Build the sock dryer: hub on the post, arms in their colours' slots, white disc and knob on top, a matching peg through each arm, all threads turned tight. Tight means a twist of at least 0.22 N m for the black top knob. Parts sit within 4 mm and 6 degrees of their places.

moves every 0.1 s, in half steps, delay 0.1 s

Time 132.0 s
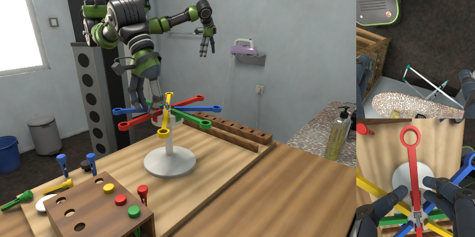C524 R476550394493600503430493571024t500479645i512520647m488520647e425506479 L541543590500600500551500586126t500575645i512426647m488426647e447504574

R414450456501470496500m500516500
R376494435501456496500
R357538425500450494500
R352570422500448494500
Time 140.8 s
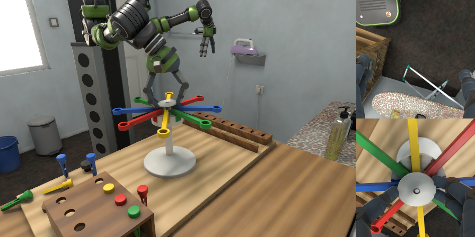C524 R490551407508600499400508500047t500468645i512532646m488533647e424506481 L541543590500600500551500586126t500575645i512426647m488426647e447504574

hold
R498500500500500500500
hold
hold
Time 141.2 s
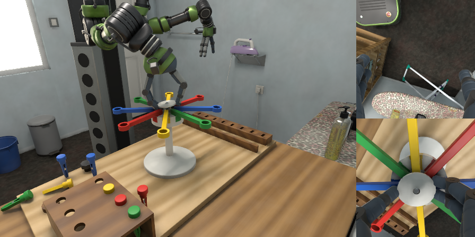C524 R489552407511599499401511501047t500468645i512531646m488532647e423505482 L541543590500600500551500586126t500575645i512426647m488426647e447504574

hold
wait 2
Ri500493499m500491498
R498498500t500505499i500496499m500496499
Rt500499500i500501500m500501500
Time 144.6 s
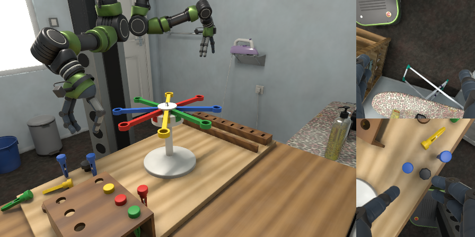C524 R429568398499599484402502518046t500468645i512531646m488531647e435504492 L541543590500600500551500586126t500575645i512426647m488426647e447504574

R478620510
R487608507499502502500
R495584505
R497550505
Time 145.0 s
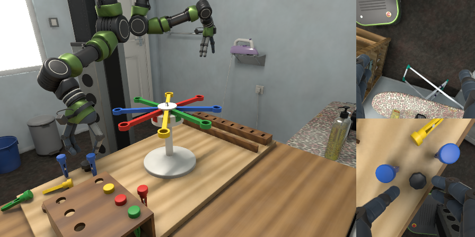C524 R426588399498599483402501519046t500468645i512531646m488531647e435504490 L541543590500600500551500586126t500575645i512426647m488426647e447504574

hold
hold
R500500500
R500500500
R500502500
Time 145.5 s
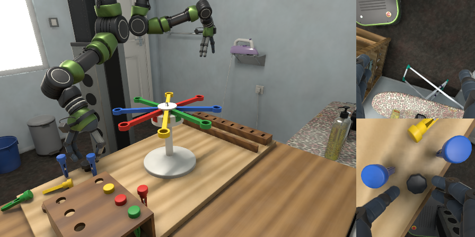C524 R426592400497598483402500520046t500468645i512531646m488531647e435505489 L541543590500600500551500586126t500575645i512426647m488426647e447504574

R499518496
R499532494
R499530494
R499520496
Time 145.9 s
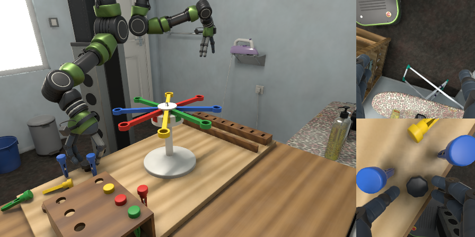C524 R426595399497598483402500519046t500468645i512531646m488531647e434505487 L541543590500600500551500586126t500575645i512426647m488426647e447504574

hold
hold
hold
Rt500504500i500496500m500496500
Rt500512500i500488500m500488500
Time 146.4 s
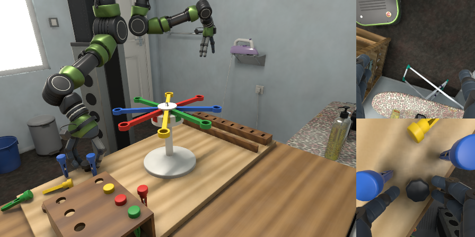C524 R426597399497598483402500519046t500468645i512531646m488531647e434505486 L541543590500600500551500586126t500575645i512426647m488426647e447504574

Rt500512500i500488500m500488500
Rt500502500i500499500m500498500
Rt500505499i500496499m500495499
Rt500510496i500493497m500492497
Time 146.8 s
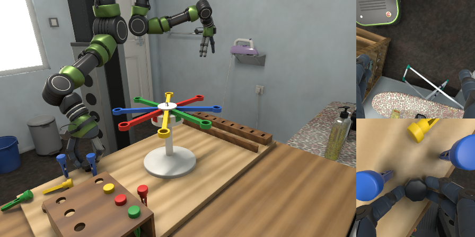C524 R426597399497598483402500519030t500476646i512523647m488522647e434505486 L541543590500600500551500586126t500575645i512426647m488426647e447504574

R499494502t500514495i500489497m500489496
R498464500t500512496
R500426500m500489497
R504382501500498500500
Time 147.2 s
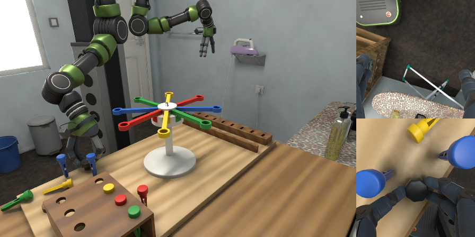C524 R425594399497598483402500519025t500479644i512521646m488521646e434505486 L541543590500600500551500586126t500575645i512426647m488426647e447504574

R509354504500494500500
R517336504502490500500
R528332505502486500500
R545334507502480500500
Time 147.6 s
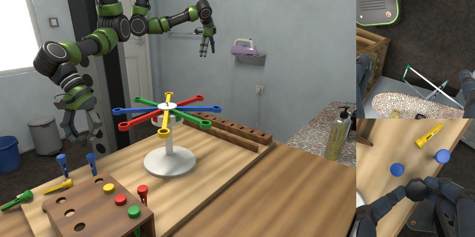C524 R427571399498598483401500516025t500479644i512521646m488521646e436504492 L541543590500600500551500586126t500575645i512426647m488426647e447504574

R563342511502472500500
R590362514504460499500
R616386516504448499500
R641424519504436499500
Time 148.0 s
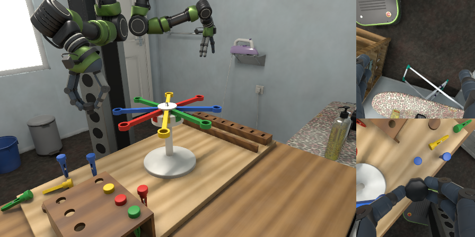C524 R438547400500599483400500500025t500479644i512521646m488521646e433503494 L541543590500600500551500586126t500575645i512426647m488426647e447504574

R656456522502430500500
R663482522501428498500
R661496523499428496500
R652504521499432496500
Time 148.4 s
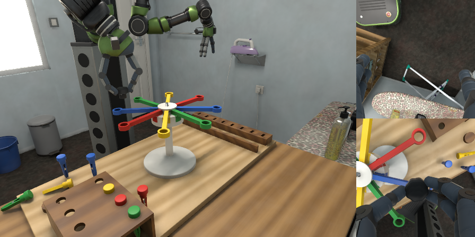C524 R463539404505599485407500463025t500479644i512521646m488521646e426505488 L541543590500600500551500586126t500575645i512426647m488426647e447504574

R639508520499438496500
R616518518499448496500
R588524514499460496500
R554522509499474496500
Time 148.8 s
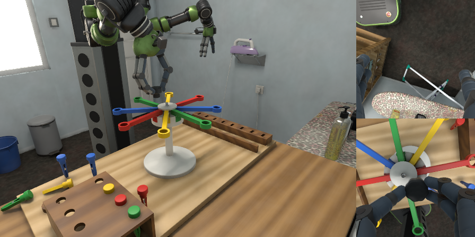C524 R484541406511599487424500435025t500479644i512521646m488521646e426506478 L541543590500600500551500586126t500575645i512426647m488426647e447504574

hold
hold
R500500502
hold
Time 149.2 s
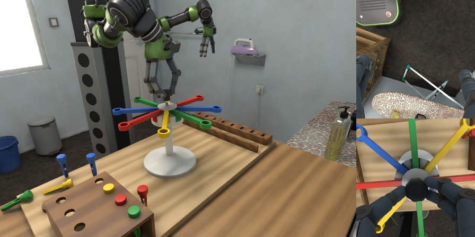C524 R489543407513598488429501429025t500479644i512521646m488521646e427506475 L541543590500600500551500586126t500575645i512426647m488426647e447504574

hold
R500502500
R498506500500500502500
R499510502
R499512502
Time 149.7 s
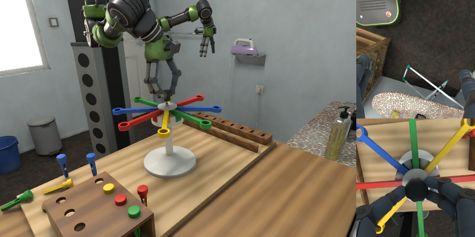C524 R490544407513598488429501429025t500479644i512521646m488521646e427506475 L541543590500600500551500586126t500575645i512426647m488426647e447504574

R499514502
R498514500
R498512500
R498498500
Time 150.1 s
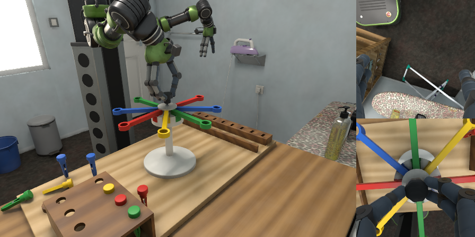C524 R490545407512599488430500429025t500479644i512521646m488521646e427506475 L541543590500600500551500586126t500575645i512426647m488426647e447504574

hold
hold
hold
hold
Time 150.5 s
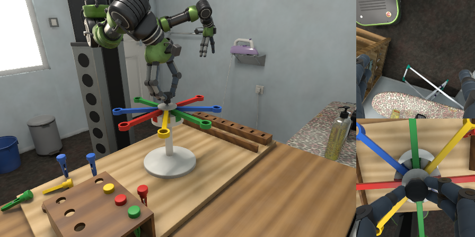C524 R490545407512599488430500429025t500479644i512521646m488521646e427506475 L541543590500600500551500586126t500575645i512426647m488426647e447504574

hold
R498498500
R498494500
R496494501
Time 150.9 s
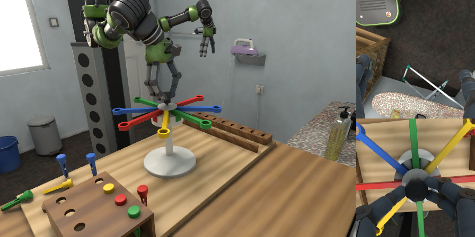C524 R490545407512599488429500429025t500479644i512521646m488521646e427506474 L541543590500600500551500586126t500575645i512426647m488426647e447504574

R497494503498500500500
R495500503
R497506503
R497510503
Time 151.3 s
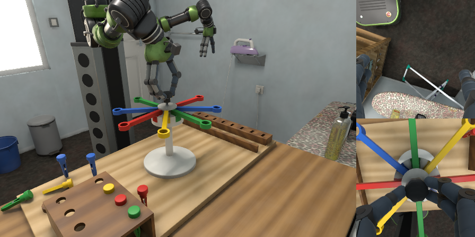C524 R489545407512599488429500429025t500479644i512521646m488521646e427506475 L541543590500600500551500586126t500575645i512426647m488426647e447504574

R498514500
R498512500t500510497
hold
hold
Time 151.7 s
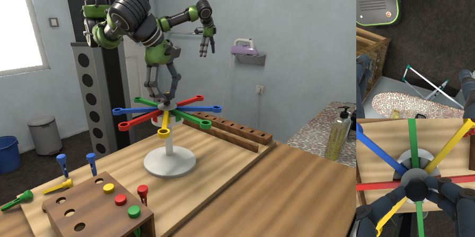C524 R489547407512598487429499429025t500479644i512521646m488521646e427506475 L541543590500600500551500586126t500575645i512426647m488426647e447504574

hold
R499502502500528500500
R501502504500558500500
R501502504500590500500
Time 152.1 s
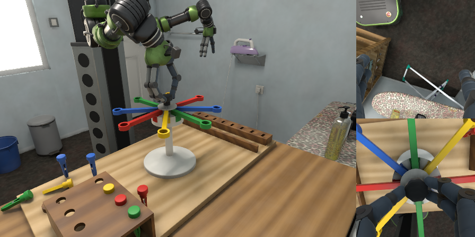C524 R489547407511598487428499431025t500479645i512520646m488520646e427506476 L541543590500600500551500586126t500575645i512426647m488426647e447504574

R503502503500608500500
R503502503500620498500
R502502501500624498500
R502502501499622496500
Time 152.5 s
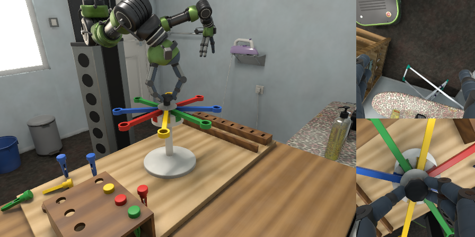C524 R490547407502599483402498478025t500479645i512520646m488520646e422505482 L541543590500600500551500586126t500575645i512426647m488426647e447504574

R502502501499612496500
R502500501499578496500
R502500501499544496500
R502502501500518498500
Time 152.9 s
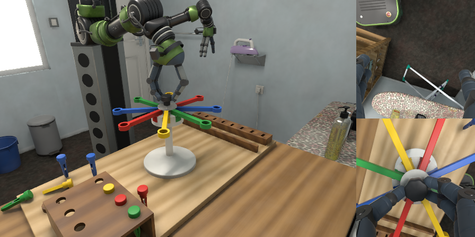C524 R490547407492599485408499538025t500479645i512520646m488520646e418505483 L541543590500600500551500586126t500575645i512426647m488426647e447504574

hold
hold
hold
R500500500
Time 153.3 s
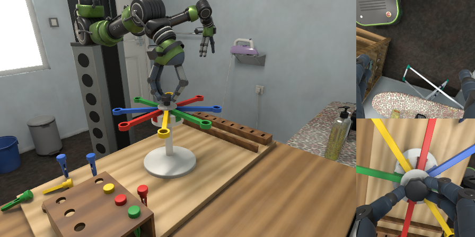C524 R490547407492599485411499545025t500479645i512520646m488520646e417505483 L541543590500600500551500586126t500575645i512426647m488426647e447504574

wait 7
R500500502t500507498i500494498m500493498
R501502504t500502500i500498500m500498500
R497500505503500497500t500499500i500501500m500501500
R493500504509500496500t500498500i500502500m500502500
R489500505515500492500t500497500i500503500m500503500
R485498504516500492500t500496500i500504500m500505500
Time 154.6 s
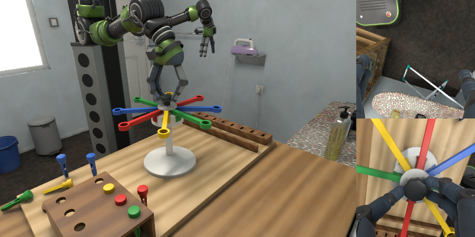C524 R490547407493599488411500545029t500476645i512522646m488522647e418505483 L541543590500600500551500586126t500575645i512426647m488426647e447504574

R483496504518500489500t500493500i500507500m500507500
R480496501518498489500t500493500m500506500
R475496492515494492500t500495500
R471498483509488496500
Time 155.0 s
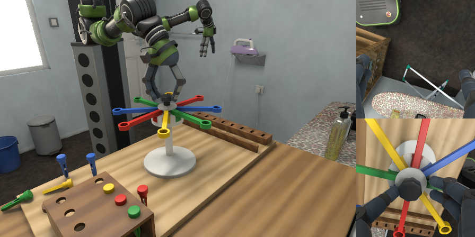C524 R487547408499600497411500545045t500467645i512529646m488529647e419505484 L541543590500600500551500586126t500575645i512426647m488426647e447504574

R464500480503482497500
R459500484500480500500t500503500
R454500497500480500500t500504500
R455500511500480500500t500507500
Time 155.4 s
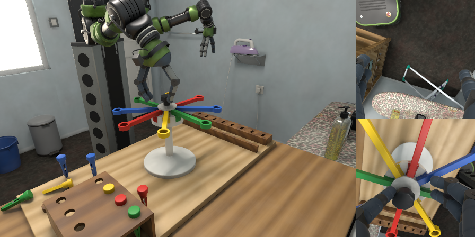C524 R482546405501600500407501536051t500462646i512529646m488530647e421505484 L541543590500600500551500586126t500575645i512426647m488426647e447504574

R462500528500480500500t500509499
R472502542500478502500t500511499
R492502550500478502500t500509499
R512502548502476501500t500506500
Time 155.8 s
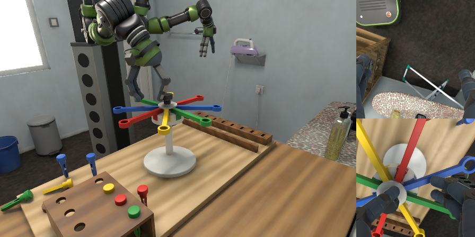C524 R476546408501600499404501527043t500470645i512529646m488530647e420504488 L541543590500600500551500586126t500575645i512426647m488426647e447504574

R534500535500478500500t500499501
R543500516500478500500t500497501
R544500495500478500500t500495501
R540500477500478500500t500493501
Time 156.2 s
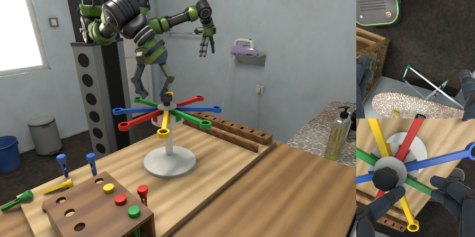C524 R481546413501600500401501515036t500476644i512529646m488530647e419504489 L541543591500600500551500586126t500575645i512426647m488426647e447504574

R530500463500480500500t500492501
R520500456500480500500t500492501
R505502449500480500500t500494501
R493502450500480500500t500498500
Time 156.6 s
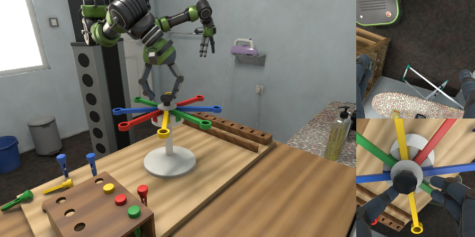C524 R486546409501600500400501502047t500466646i512529646m488530647e422506482 L541543591500600500551500586126t500575645i512426647m488426647e447504574

R480500456500482500500t500501500
R469500467500482500500
R460498481500480500500t500504499
R455500495500480500500t500505499
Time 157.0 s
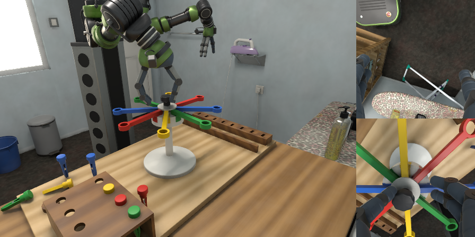C524 R484547402501600500400501492050t500462646i512529646m488530647e427506476 L541543590500600500551500586126t500575645i512426647m488426647e447504574

R455500511500480500500t500508499
R459500527500478502500t500509499
R474500542500478502500t500509499
R490502550500476502500
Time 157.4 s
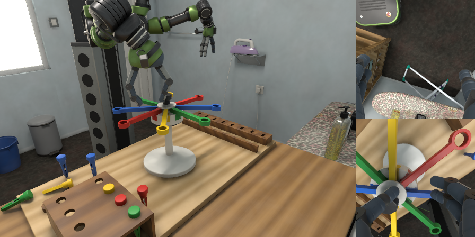C524 R477547402501600500402501481044t500469645i512529646m488530647e427506477 L541543590500600500551500586126t500575645i512426647m488426647e447504574

R514500546500478500500
R532500535500478502500t500497501
R543500516500478502500t500495501
R548502500500478500500t500493501
